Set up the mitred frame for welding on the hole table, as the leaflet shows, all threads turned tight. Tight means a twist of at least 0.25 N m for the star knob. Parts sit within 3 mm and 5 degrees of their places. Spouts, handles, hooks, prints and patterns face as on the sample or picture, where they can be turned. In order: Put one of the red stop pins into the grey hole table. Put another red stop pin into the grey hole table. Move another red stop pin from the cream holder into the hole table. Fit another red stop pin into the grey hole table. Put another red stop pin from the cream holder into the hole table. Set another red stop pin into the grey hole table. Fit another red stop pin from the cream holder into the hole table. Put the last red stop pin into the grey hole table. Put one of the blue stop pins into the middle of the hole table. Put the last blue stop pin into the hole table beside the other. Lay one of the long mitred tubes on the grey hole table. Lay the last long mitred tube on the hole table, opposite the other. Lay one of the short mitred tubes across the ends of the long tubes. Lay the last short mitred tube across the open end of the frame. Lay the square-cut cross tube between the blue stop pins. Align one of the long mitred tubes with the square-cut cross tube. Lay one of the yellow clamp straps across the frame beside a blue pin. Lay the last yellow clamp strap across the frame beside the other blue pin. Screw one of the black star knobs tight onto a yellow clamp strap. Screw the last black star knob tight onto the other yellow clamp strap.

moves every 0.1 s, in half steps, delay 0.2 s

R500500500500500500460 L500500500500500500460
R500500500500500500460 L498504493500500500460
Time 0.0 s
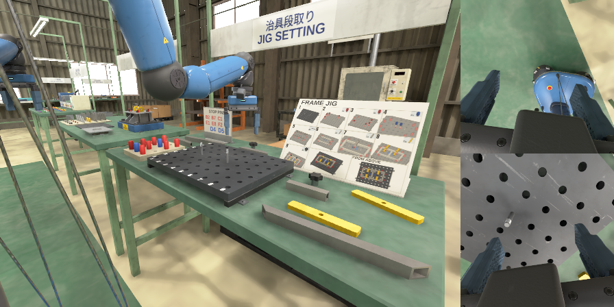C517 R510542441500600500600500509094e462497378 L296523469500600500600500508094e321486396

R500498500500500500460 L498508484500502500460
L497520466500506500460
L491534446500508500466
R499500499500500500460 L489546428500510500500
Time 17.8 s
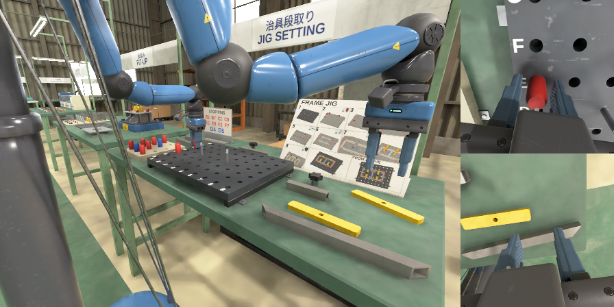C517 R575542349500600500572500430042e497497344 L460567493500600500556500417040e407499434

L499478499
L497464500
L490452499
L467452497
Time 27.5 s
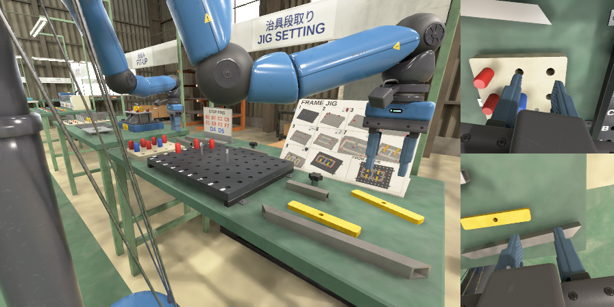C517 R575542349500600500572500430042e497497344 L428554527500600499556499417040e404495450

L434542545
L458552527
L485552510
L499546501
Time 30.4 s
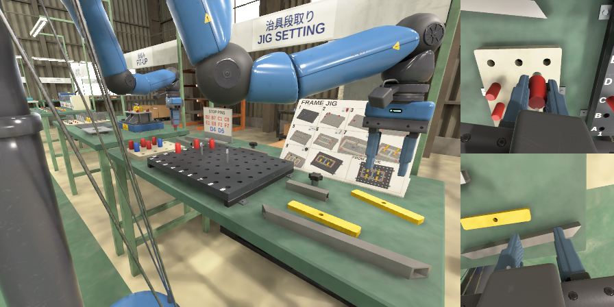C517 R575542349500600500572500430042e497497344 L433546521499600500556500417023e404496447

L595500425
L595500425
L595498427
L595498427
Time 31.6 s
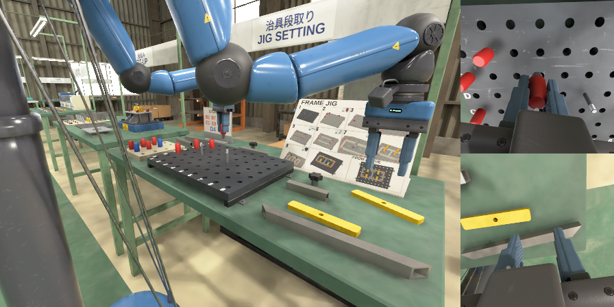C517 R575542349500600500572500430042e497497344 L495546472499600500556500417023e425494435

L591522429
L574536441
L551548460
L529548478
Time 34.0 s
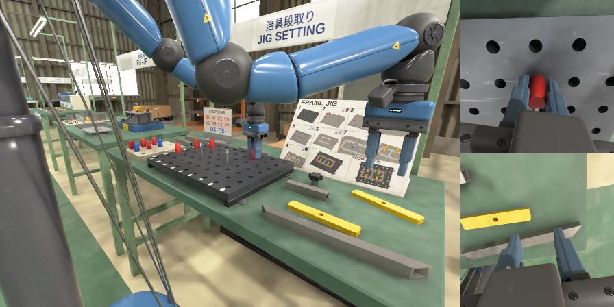C517 R575542349500600500572500430042e497497344 L523567450500600500556500417023e452478432

hold
hold
L500496500
L500484500
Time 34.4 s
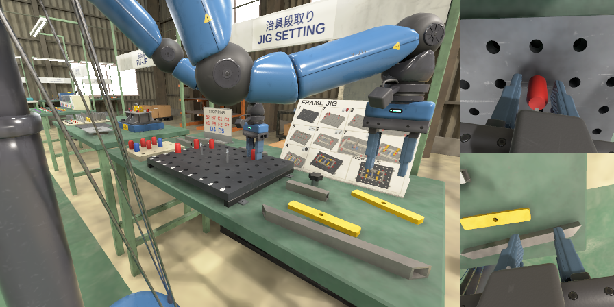C517 R575542349500600500572500430042e497497344 L523567450500600500556500417040e451478432

L499468499
L492450503
L476438511
L441444527
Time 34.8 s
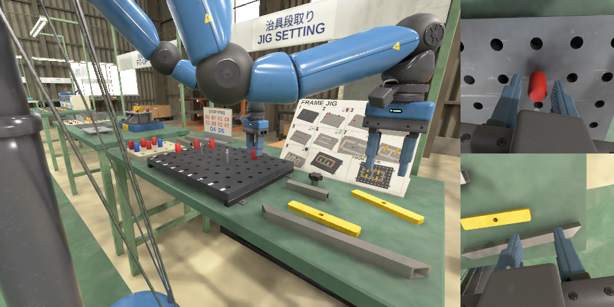C517 R575542349500600500572500430042e497497344 L523562450500600500556500417040e449480432

L409460541
L391478549
L384490553
L382498553
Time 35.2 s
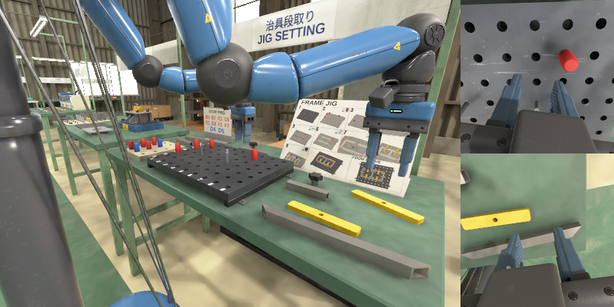C517 R575542349500600500572500430042e497497344 L509551457501600500556499417040e435490431

L383502552
L386502552
L384500553
L383500555
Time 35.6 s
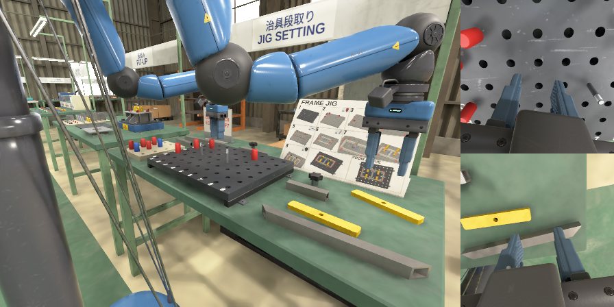C517 R575542349500600500572500430042e497497344 L483551468501600499556499417040e416498430

L382502553
L383502552
L384502553
L384502553
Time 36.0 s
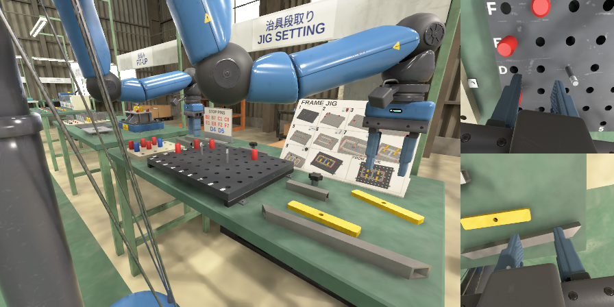C517 R575542349500600500572500430042e497497344 L458551480501600499556499417040e402501426

L383502555
L383500555
L384502553
L384510553
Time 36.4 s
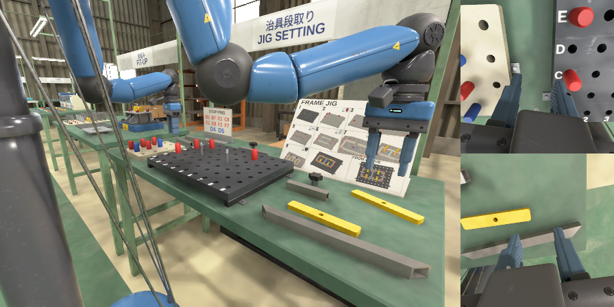C517 R575542349500600500572500430042e497497344 L433551492501600499556499417040e395501422

L386520552
L400542546503500503500
L422562537
L454566523
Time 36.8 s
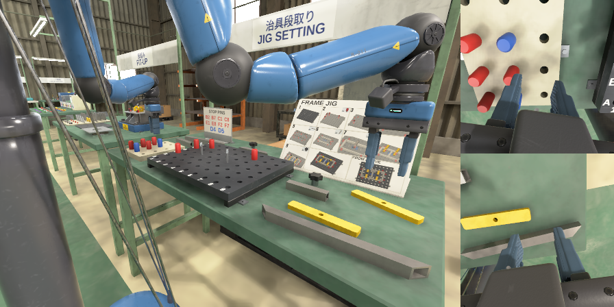C517 R575542349500600500572500430042e497497344 L409554503501600500556499417040e394501424

L480564509
L496552502
L500534500
L500516500
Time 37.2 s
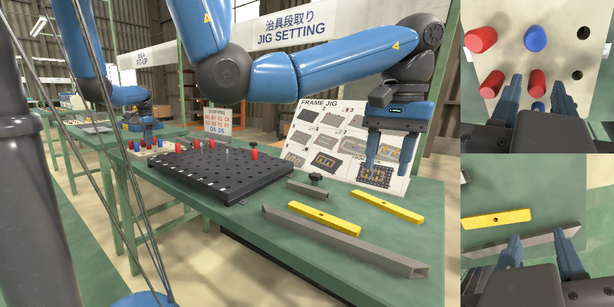C517 R575542349500600500572500430042e497497344 L400568507500600500556500417040e393501427

hold
hold
L499500501500500500460
hold
L500500500
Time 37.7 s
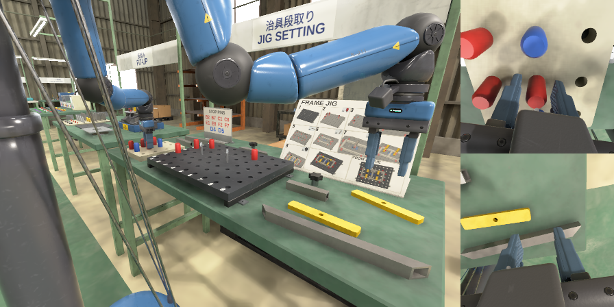C517 R575542349500600500572500430042e497497344 L400571507500600501556501417040e393501427

hold
hold
hold
L500498500
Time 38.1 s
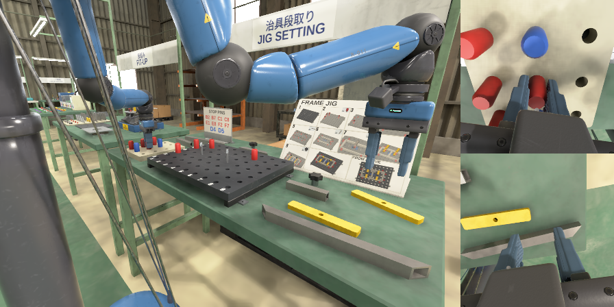C517 R575542349500600500572500430042e497497344 L400571507500600500556501417023e393501428

L500486500
L501468499
L505450494
L512442484
L534448458
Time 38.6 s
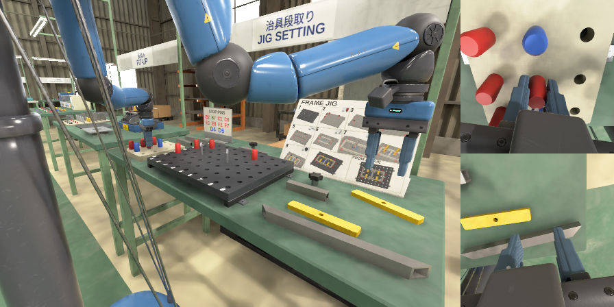C517 R575542349500600500572500430042e497497344 L400568507500600501556501417023e393501427

L560460430
L575476414
L582488407499500499500
L583496405
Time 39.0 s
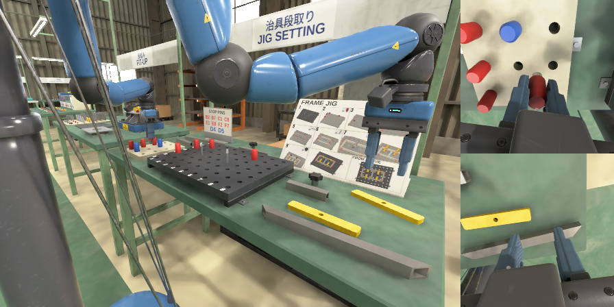C517 R575542349500600500572500430042e497497344 L408557498499600501556501417023e392502419

L583500405
L583502405
L580504408
L571508421
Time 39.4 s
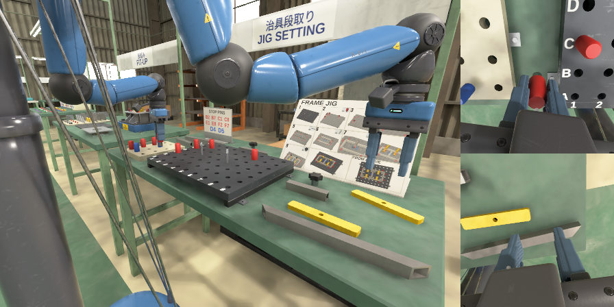C517 R575542349500600500572500430042e497497344 L426555477499600501556501417023e387501408

L556512437
L537516461
L519518480
L507510493
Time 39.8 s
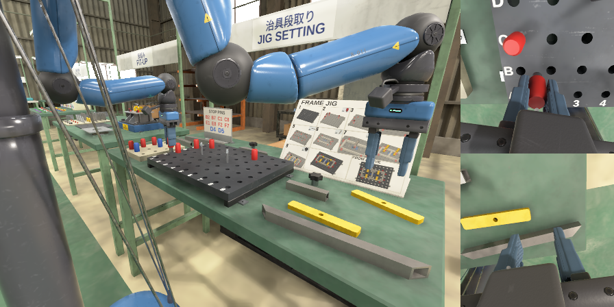C517 R575542349500600500572500430042e497497344 L441557460499600501556501417023e381500408

L503502497
hold
L500500500
hold
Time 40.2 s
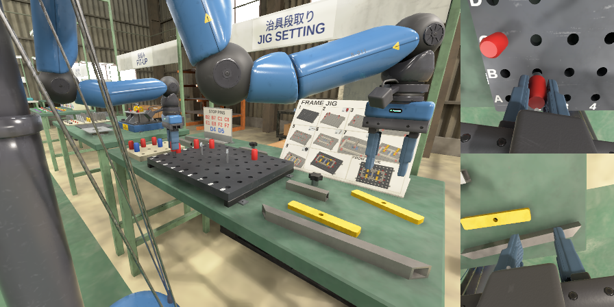C517 R575542349500600500572500430042e497497344 L443560458500600500556500417023e381500408

L499502501
L499506501
L500510500
L500514500
L500518500
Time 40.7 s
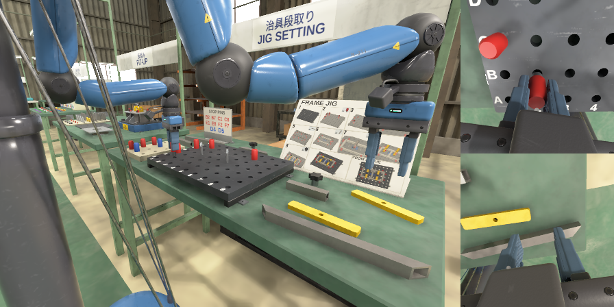C517 R575542349500600500572500430042e497497344 L443561458500600500556500417023e381501408

L500520500
L500518500
L500514500
L499508499
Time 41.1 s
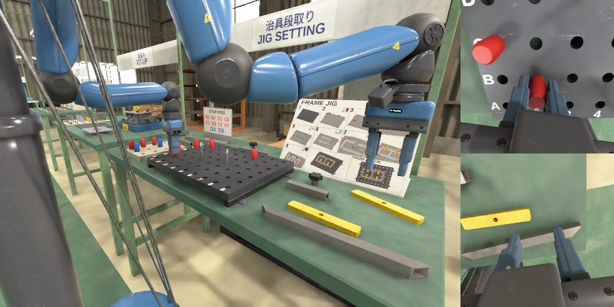C517 R575542349500600500572500430042e497497344 L443565458500600500556500417023e381501408

hold
hold
L500498500
hold
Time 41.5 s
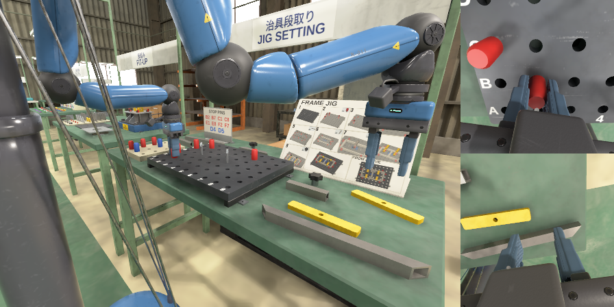C517 R575542349500600500572500430042e497497344 L443567458500600500556500417023e381501408

hold
hold
L500500500500500500517
hold
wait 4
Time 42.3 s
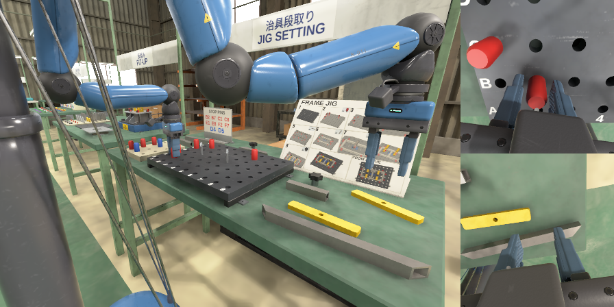C517 R575542349500600500572500430042e497497344 L443567458500600500556500417040e381501408

L500494500
L500480500
L496466502
L490454507
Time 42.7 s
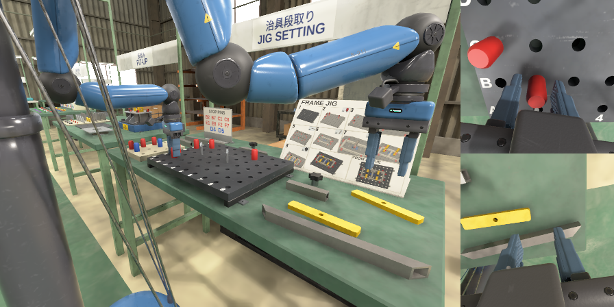C517 R575542349500600500572500430042e497497344 L443566458500600500556500417040e381501408

L478452523
L454462552
L432476576
L421486588
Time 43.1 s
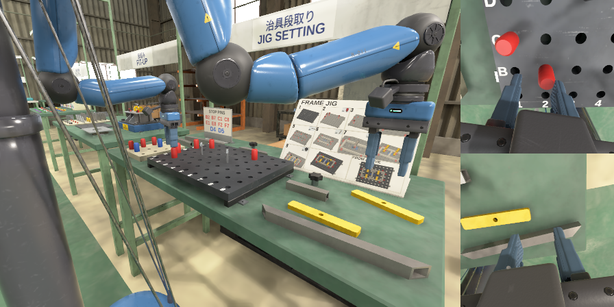C517 R575542349500600500572500430042e497497344 L440556462500600500556500417040e381500407

L415494593
L414500595
L414500595
L414500595
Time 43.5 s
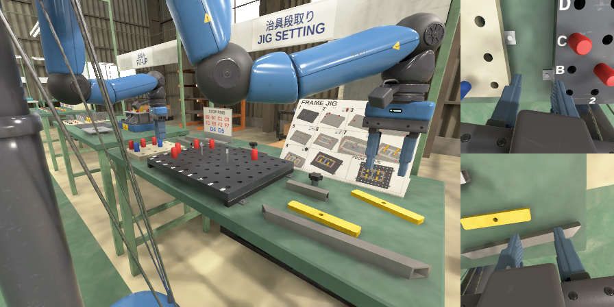C517 R575542349500600500572500430042e497497344 L422553481501600500556499417040e387501408

L413502596
L413508596500498500500
L418520590
L429536579
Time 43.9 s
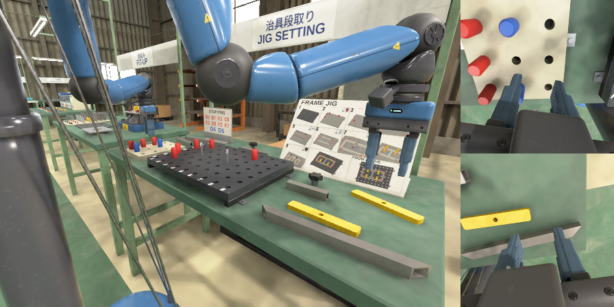C517 R575542349500600500572500430042e497497344 L404554501501600500556499417040e393502421

L447550560
L471558534
L490556510
L500544500
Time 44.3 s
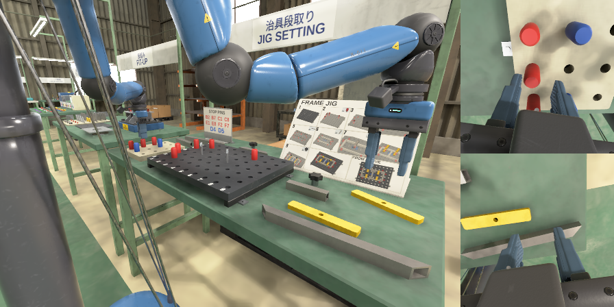C517 R575542349500600500572500430042e497497344 L390563517501600499557499418040e392500436

L501528499
L500512500
hold
hold
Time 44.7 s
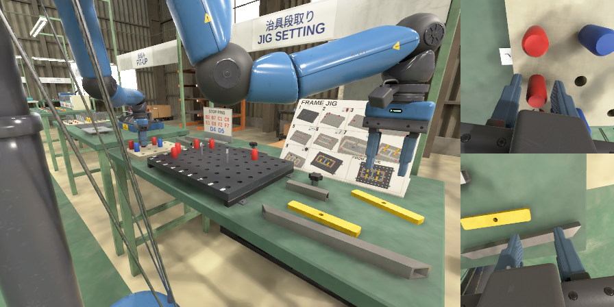C517 R575542349500600500572500430042e497497344 L389571517501600499556499417040e391499439

L500500500
L500500500500500500460
hold
hold
hold
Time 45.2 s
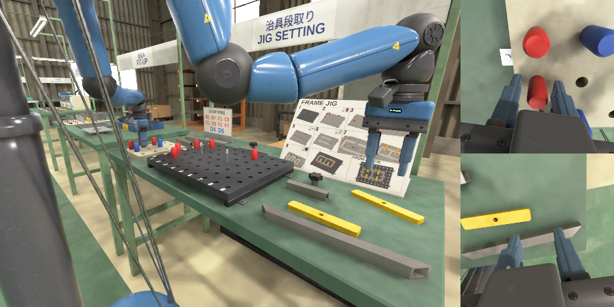C517 R575542349500600500572500430042e497497344 L389571517501600500556499417040e391499439

hold
hold
L500496500
L500482500
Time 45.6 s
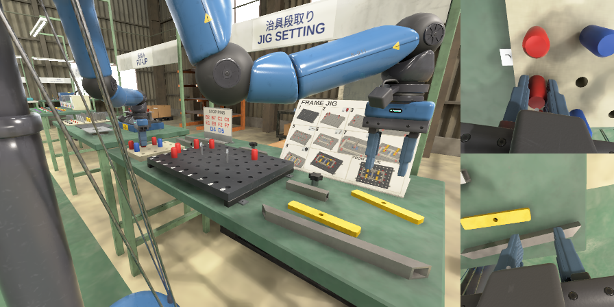C517 R575542349500600500572500430042e497497344 L389571517501600500556499417023e391499439

L501464499
L503444497
L510426490
L527414471
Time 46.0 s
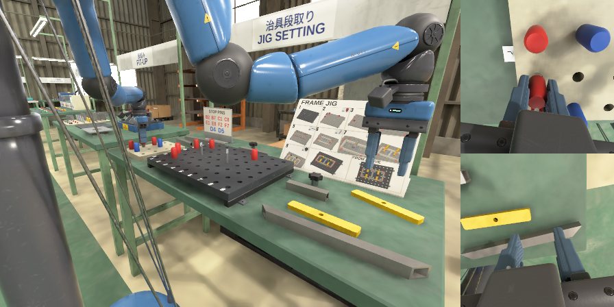C517 R575542349500600500572500430042e497497344 L390566517501600500556499417023e391499438

L546420450
L564442431
L577466421
L582484415
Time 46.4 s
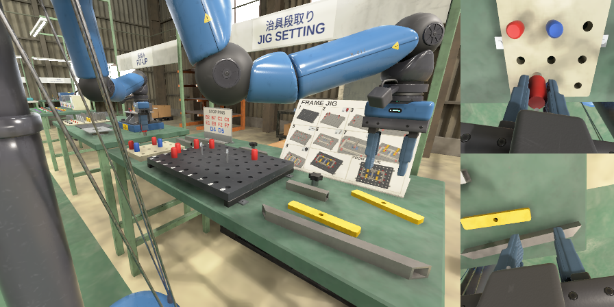C517 R575542349500600500572500430042e497497344 L397549509500600500557500418023e393501432

L583496414
L583500414
L583500414500502500500
L583500414
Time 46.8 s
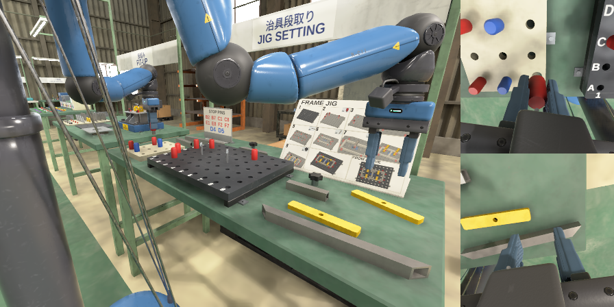C517 R575542349500600500572500430042e497497344 L415546491500600500556500417023e392502417

L582502412499500499500
L583502411
L583500414
L583500414
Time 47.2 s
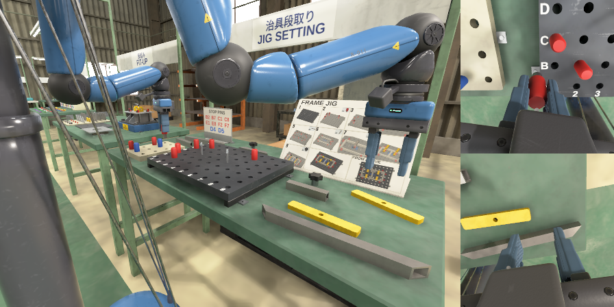C517 R575542349500600500572500430042e497497344 L433546472499600500556501417023e387501409

L585502412
L585502412
L583500414
L585500412
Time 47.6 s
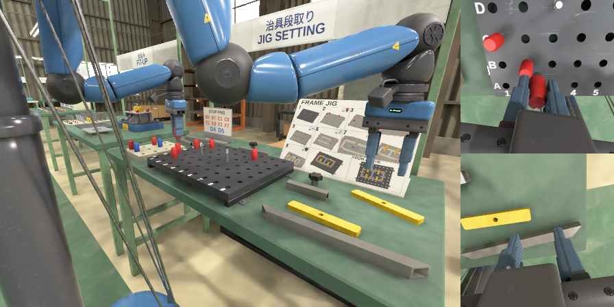C517 R575542349500600500572500430042e497497344 L451546453500600501556501417023e384501412

L585500412
L583502414
L583510414
L582522415
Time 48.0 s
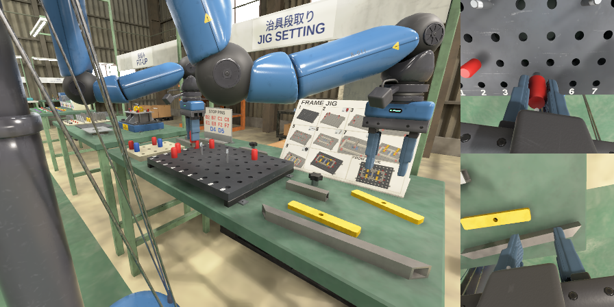C517 R575542349500600500572500430042e497497344 L469546434500600500556501417023e391502417

L574534424
L555546444
L534550466
L515542484
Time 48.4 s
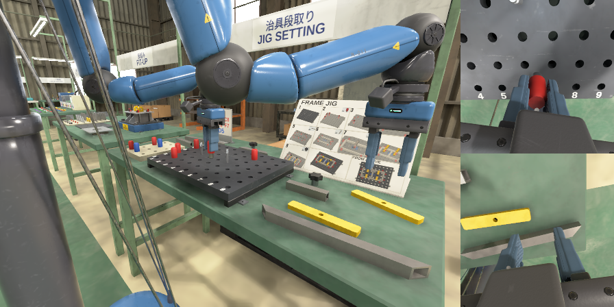C517 R575542349500600500572500430042e497497344 L485552418500600500556500417023e405501417

L504528496
L500512500
L500502500
hold
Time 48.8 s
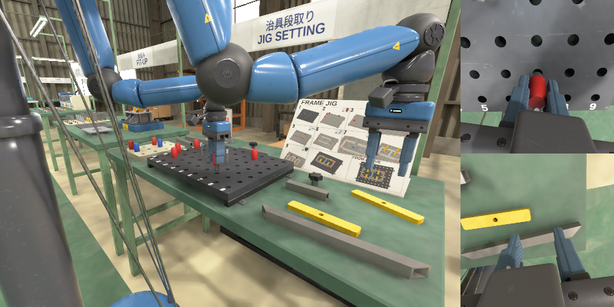C517 R575542349500600500572500430042e497497344 L488560415500600500556500417023e408500417

hold
L500502500
L499506499
L499512499
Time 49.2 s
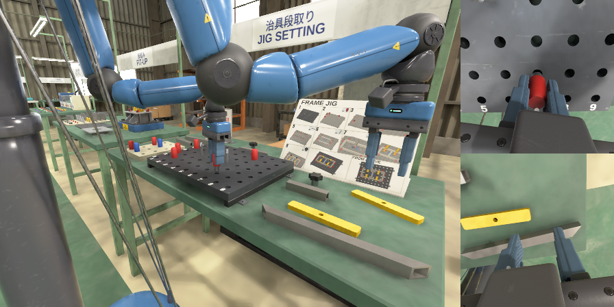C517 R575542349500600500572500430042e497497344 L488560414500600500556500417023e408500417

L499516499
L500516500
L500518500
L500518500
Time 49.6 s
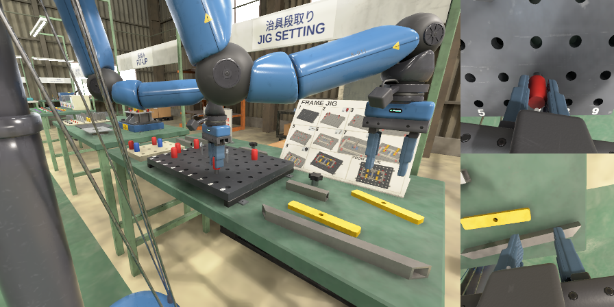C517 R575542349500600500572500430042e497497344 L488563414500600500556500417023e408500417

L500516500
hold
L500502500
hold
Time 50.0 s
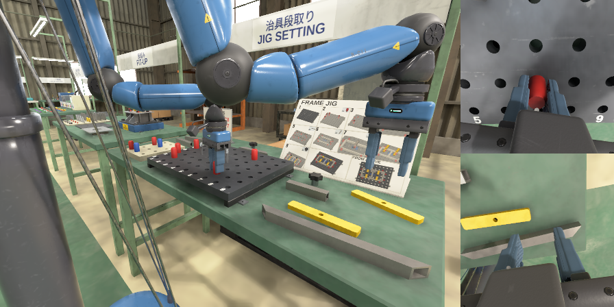C517 R575542349500600500572500430042e497497344 L488567414500600500556500417023e409500417

hold
L500498500
hold
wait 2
L500500500500500500517
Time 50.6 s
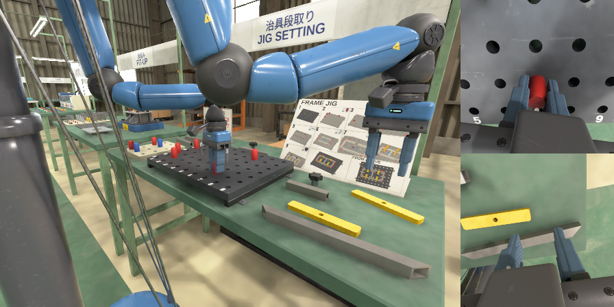C517 R575542349500600500572500430042e497497344 L488567414500600500556500417023e409500417

hold
hold
hold
hold
hold
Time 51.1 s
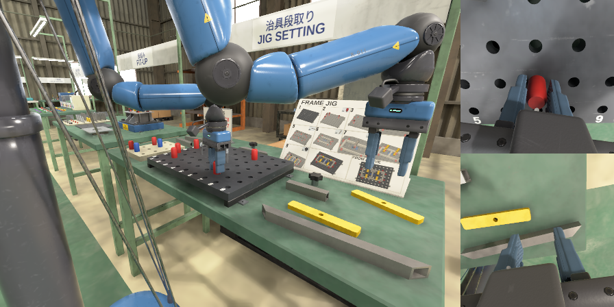C517 R575542349500600500572500430042e497497344 L488567414500600500556500417036e409500417

L499494499
L497482500
L497468503
L493456507
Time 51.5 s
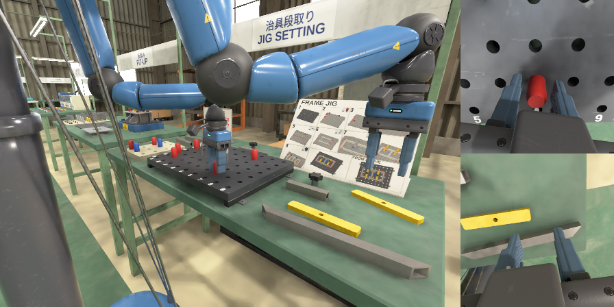C517 R575542349500600500572500430042e497497344 L488566414500600500556500417040e409500417

L482452522
L461462551
L440476576
L429486590
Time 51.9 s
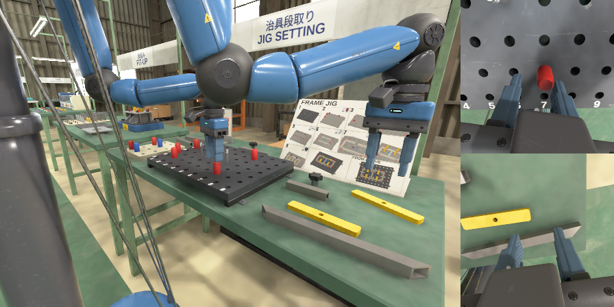C517 R575542349500600500572500430042e497497344 L485556418500600500556500417040e406501417

L424494596
L424498596
L424500596
L424502599
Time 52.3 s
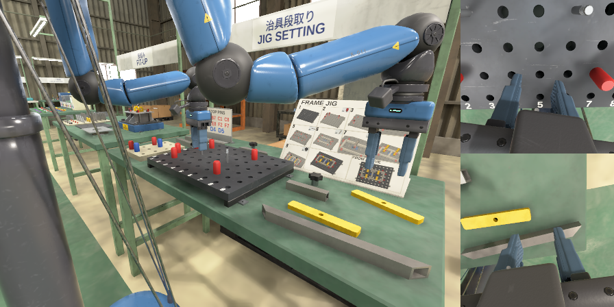C517 R575542349500600500572500430042e497497344 L470554438500600499556499417040e394502418

L424502599
L424500599
L424500599
L424502599503500503500
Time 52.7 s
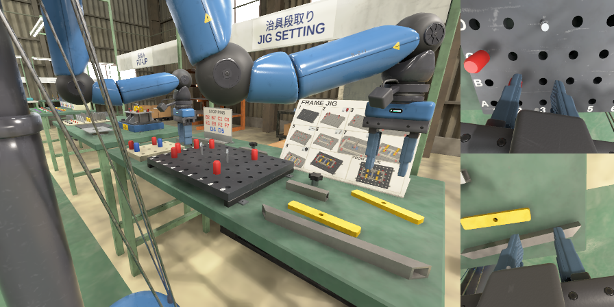C517 R575542349500600500572500430042e497497344 L454554459501600499556499417040e388502415

L423502600
L423500600
L424500599
L424500599
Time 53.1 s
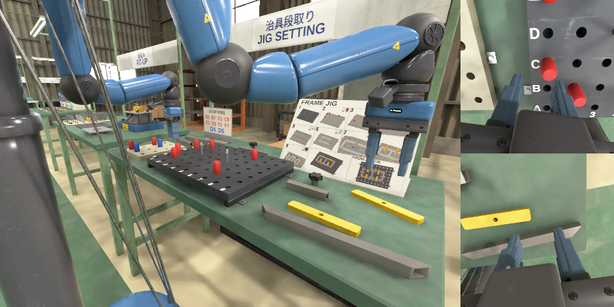C517 R575542349500600500572500430042e497497344 L437554480500600500556500417040e390502415

L424500599
L423500600
L424504599
L424508599
